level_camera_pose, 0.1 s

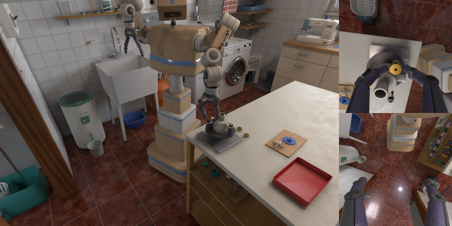R -240 317 1193, 0 100 0, 80 0 -60, 126, tips 0 -74 146, 0 74 147. L 178 552 787, 0 100 0, -68 0 73, 33, tips 0 25 146, 0 -24 147. Base. Camera 702, -3 55 84, 100 5 0
R440579548500600500580500440126t500500500i500500500 L544638447500600500432500573033t500500500i500500500 B500500500

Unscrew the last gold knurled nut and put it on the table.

L544638447500600500432500573026t500494500i500505500
